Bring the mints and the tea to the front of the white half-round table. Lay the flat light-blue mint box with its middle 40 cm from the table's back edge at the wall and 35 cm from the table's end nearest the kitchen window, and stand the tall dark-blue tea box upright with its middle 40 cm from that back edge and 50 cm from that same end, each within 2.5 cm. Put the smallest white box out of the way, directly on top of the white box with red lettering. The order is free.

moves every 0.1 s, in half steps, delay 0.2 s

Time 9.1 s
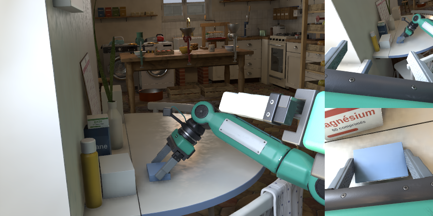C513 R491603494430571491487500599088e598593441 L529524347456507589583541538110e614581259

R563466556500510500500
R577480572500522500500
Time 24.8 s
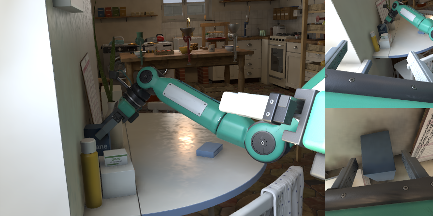C513 R450576504425566495493500600080e564570456 L529524347456507589583541538110e614581259

R501500497
hold
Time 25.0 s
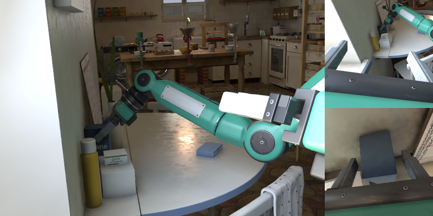C513 R449578504425566495493500600080e564570456 L529524347456507589583541538110e614581259

hold
R502496499500500500467
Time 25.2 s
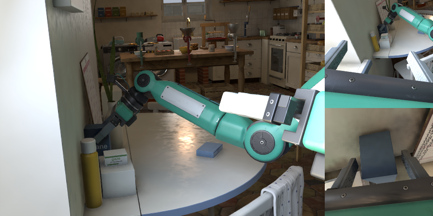C513 R449578504425566495494500600080e564570456 L529524347456507589583541538110e614581259

hold
hold
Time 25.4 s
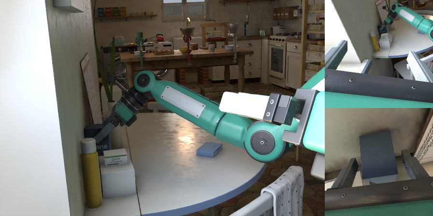C513 R449578504425566495494500600080e564570456 L529524347456507589583541538110e614581259

hold
hold
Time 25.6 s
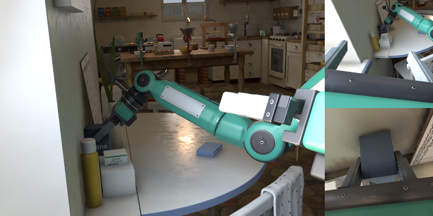C513 R449578504425566495494500600049e564570456 L529524347456507589583541538110e614581259

hold
R511474500
R522452501
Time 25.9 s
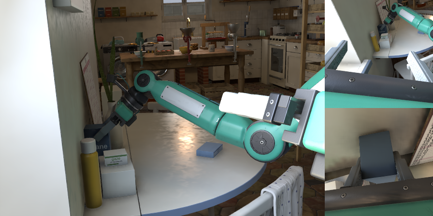C513 R449578504425566495494500600049e564570456 L529524347456507589583541538110e614581259

R550444503
R580452505e534528507
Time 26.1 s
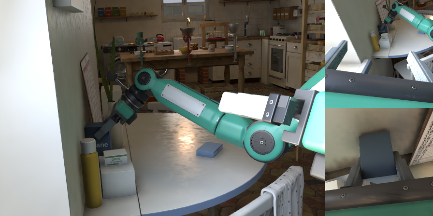C513 R450575504425566495494500600049e564570456 L529524347456507589583541538110e614581259

R602468510e551540507
R608482522500504500500e556540507
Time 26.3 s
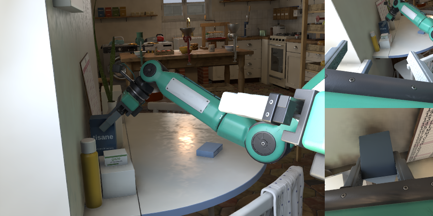C513 R456569505425566495494500600049e565571456 L529524347456507589583541538110e614581259

R604492539500510500500e552534509
R597492556500514500500e548526514
